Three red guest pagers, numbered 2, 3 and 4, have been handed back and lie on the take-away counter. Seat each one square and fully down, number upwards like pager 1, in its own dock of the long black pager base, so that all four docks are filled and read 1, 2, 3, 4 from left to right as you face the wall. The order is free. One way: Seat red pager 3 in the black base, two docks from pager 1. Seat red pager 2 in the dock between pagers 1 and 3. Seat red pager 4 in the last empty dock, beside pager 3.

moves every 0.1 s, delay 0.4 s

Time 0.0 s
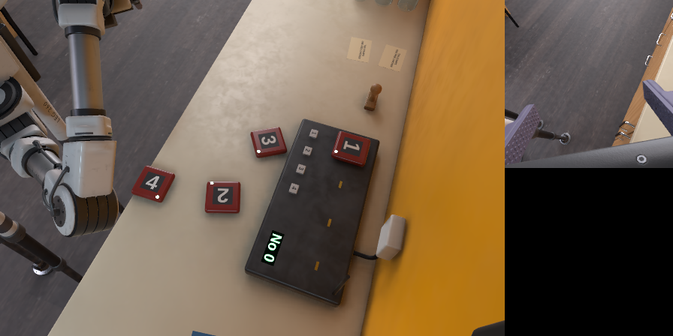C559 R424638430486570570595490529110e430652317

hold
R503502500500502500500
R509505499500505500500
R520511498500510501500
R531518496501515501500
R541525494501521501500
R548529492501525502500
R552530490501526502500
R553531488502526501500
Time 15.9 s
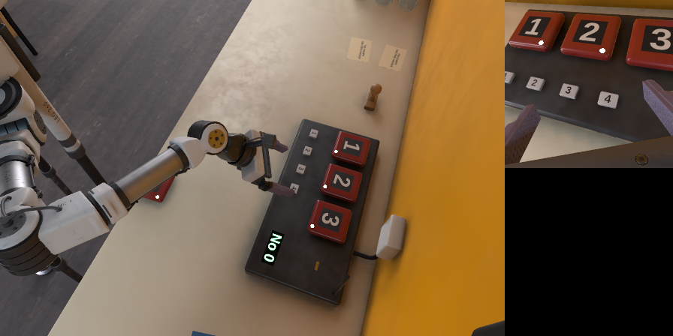C559 R520695361574567510513499401110e410650301

R437503500500476501500
R437504500500475501500
R437505499500475501500
R437507499500475501500
R436508499500475501500
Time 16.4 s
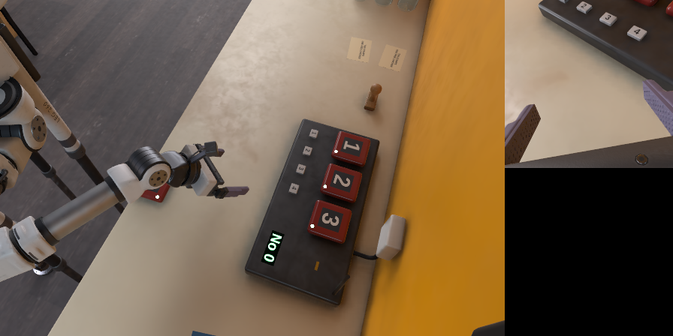C559 R488697361562568540555499416110e379657288

R438509499499476501500
R446510498499479501500
R455511499500482501500
R470511499500487501500
R483510500500493500500
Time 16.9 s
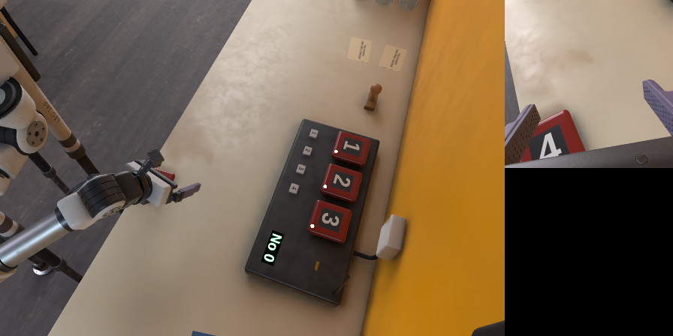C559 R455700361539568562585500447110e354678287

R493506500500497500500
hold
hold
hold
R501503503
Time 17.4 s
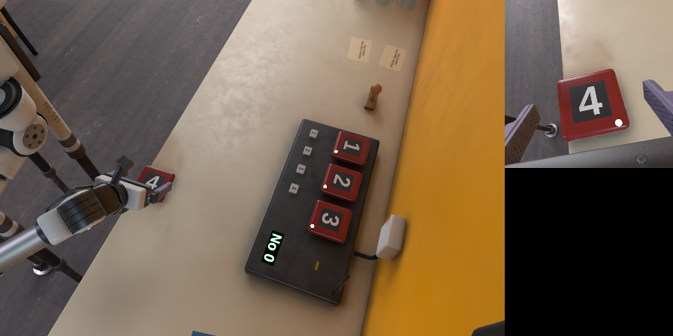C559 R437705360524569569595499468110e342689290

R502507507
R503514512500499500500
R504519514
R503519510
R501517505
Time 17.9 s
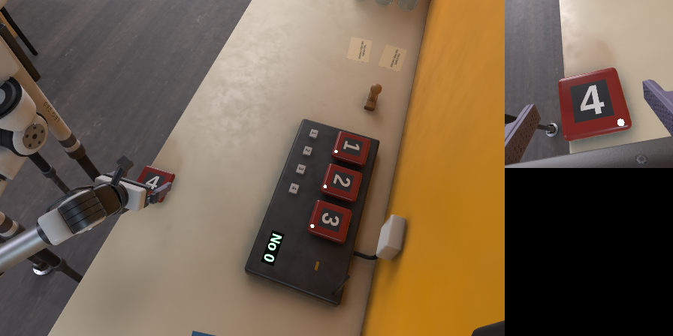C559 R437706361523569569595499468110e342690290

R500513501
R500509500500500501462
R500504500
R500502500
hold
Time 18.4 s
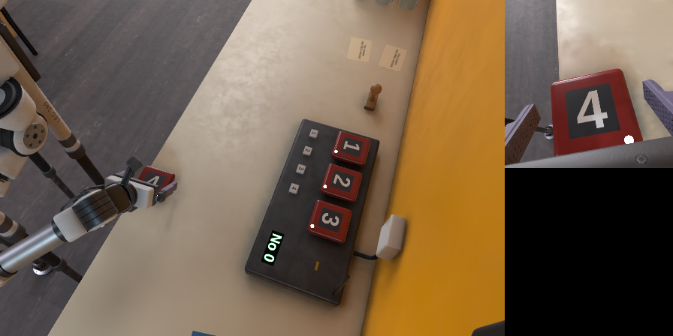C559 R439714366523569569595499469110e344693290

hold
hold
hold
hold
R500493500
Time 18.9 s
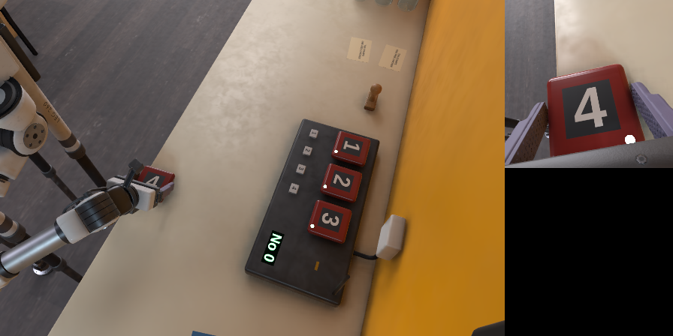C559 R439716366522569569595500469087e344694290

R502486499
R512478494500505500500
R526474487500512500500
R540477479500519499500
R551482473501524499500
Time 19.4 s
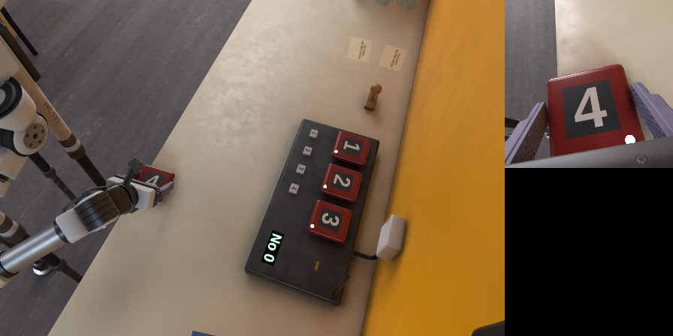C559 R439714366522569569595500469087e345694290

R555486470501526499500
R556489469500526500500
R556491469500527500500
R556491468500527499500
R556492468500527499500
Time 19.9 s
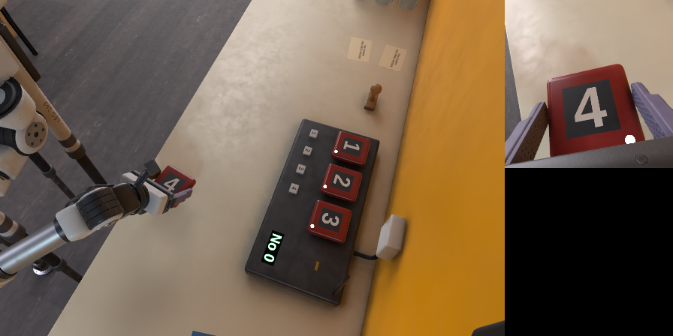C559 R457704356541569560582500443087e351684288

R555494467500527500500
R555495467500527500500
R554495467500527499500
R554496467500527499500
R553498467500527500500
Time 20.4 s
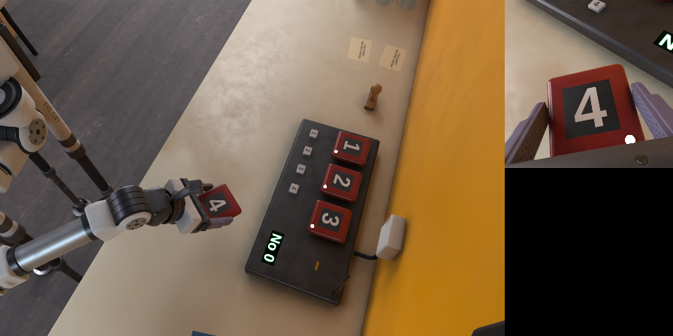C559 R487699340564569534547500412087e364668286

R553499467500528500500
R551501467499527500500
R544504471499524500500
R536506476499520500500
R524508483500513500500
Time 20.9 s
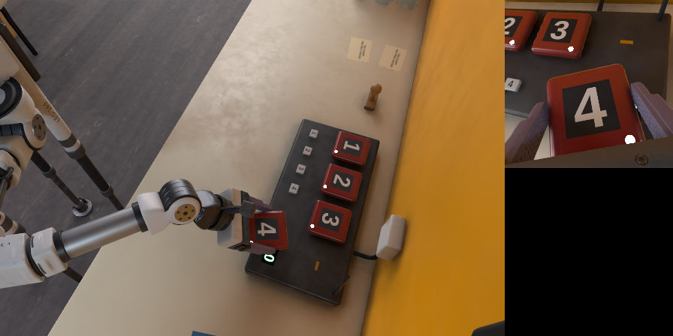C559 R515697323572569501500501400087e385654290

R513509490500507500500
R505507495
R501503498499501500500
hold
hold
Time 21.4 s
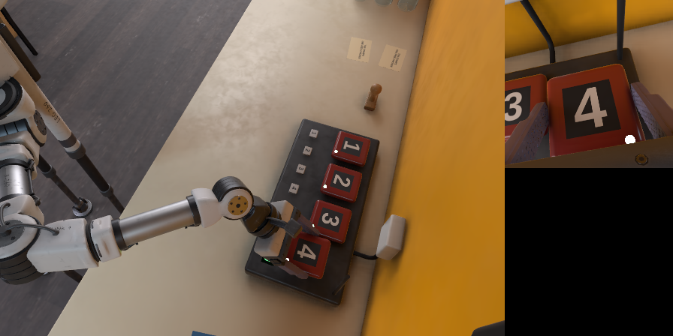C559 R534699311568569476467500406087e407654298

R503502499
R507504498
R512508496
R514511495
R510513496
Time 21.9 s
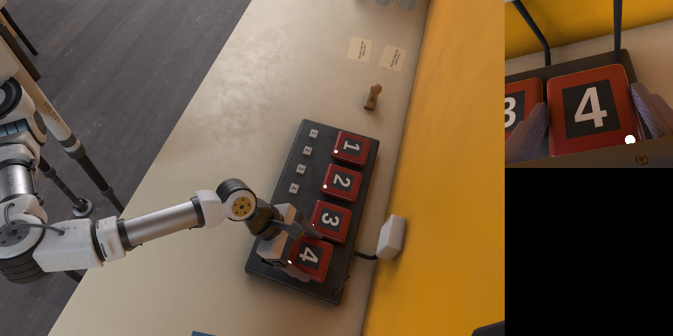C559 R535700310568569475466500406087e408654299

R505513499
R501509499500501500500
R500505500
R500503500
R500504500500500500510
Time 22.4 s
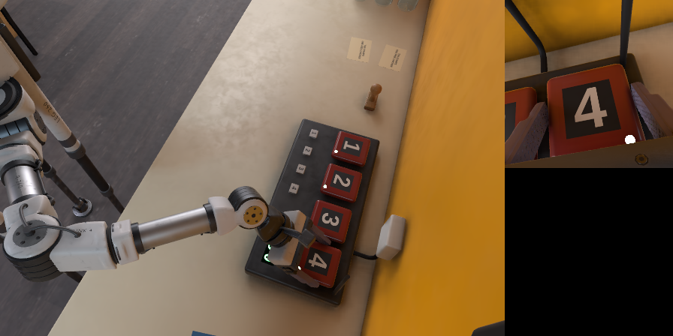C559 R540706308568569475466500406087e413658300

hold
hold
hold
hold
hold
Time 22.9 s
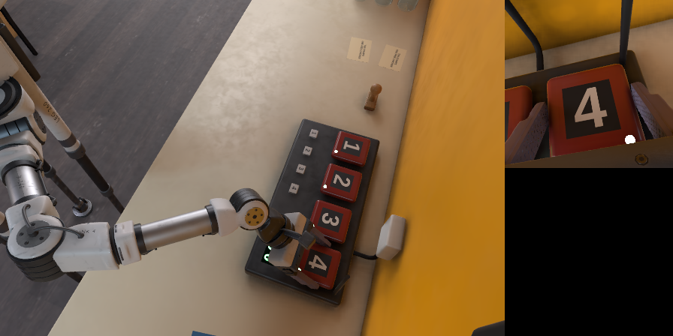C559 R540707308568569474465499406087e414659301

hold
hold
R498493501
R493484502
R484470506
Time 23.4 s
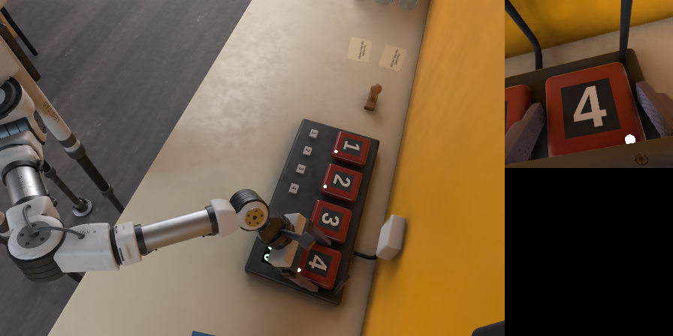C559 R540708308568569474465499406097e414660300

R473462510501500500513
R459461516
R450466519500500500500
R450473519e462488489
R456479516e467496490
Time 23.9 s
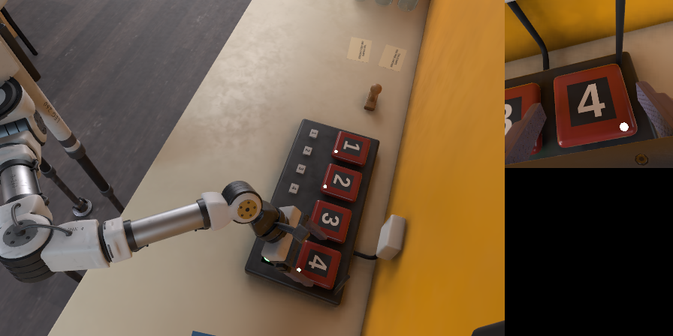C559 R536699310568569474465500406097e410656300

R469487511
R481492507
R491497504
R497499501
hold
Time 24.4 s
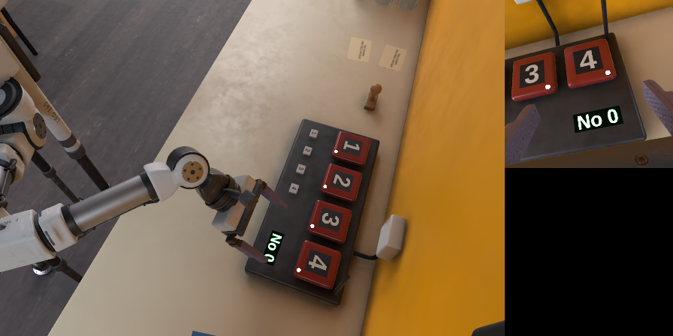C559 R512685319568569474465500406110e392647294

hold
hold
hold
hold
hold
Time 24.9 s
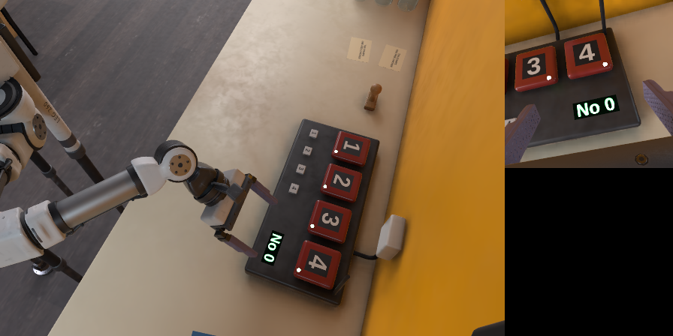C559 R509683320568569474465500406110e388645294

hold
hold
hold
hold
hold
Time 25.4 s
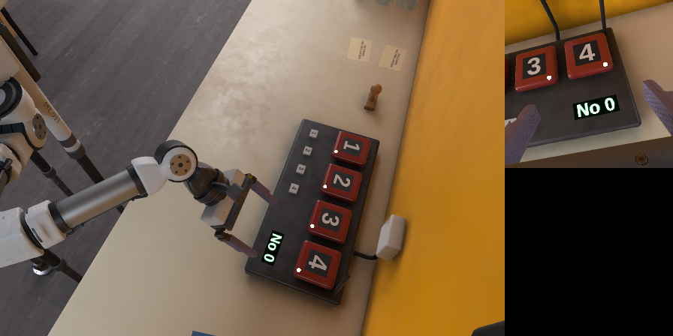C559 R509683320568569475465500406110e388645294

hold
hold
hold
hold
hold
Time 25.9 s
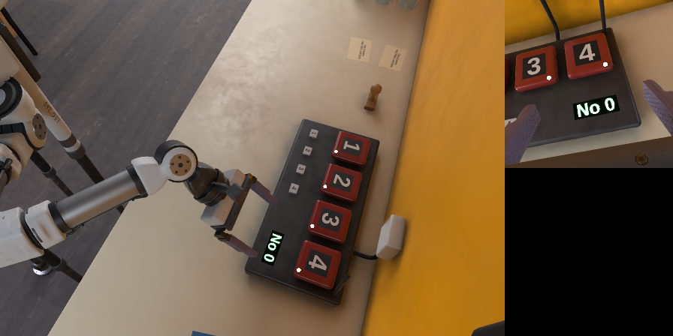C559 R509683320568569475465500406110e388645294

hold
hold
hold
hold
hold
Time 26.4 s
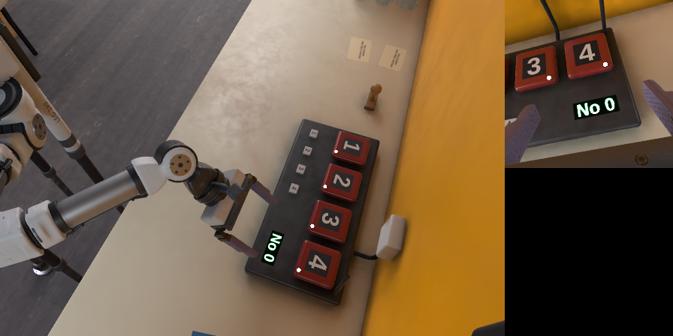C559 R509683320568569475465500406110e388645294

done
